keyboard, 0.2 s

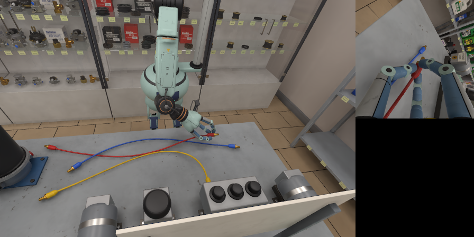R 180 563 521, 82 58 -4, 23 -39 -89, 14, tips 0 -4 143, 15 9 147, -16 18 149. Base. Camera 1480, 5 68 73, 100 -7 0

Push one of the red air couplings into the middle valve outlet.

> d3 r2 s14 e8 x14
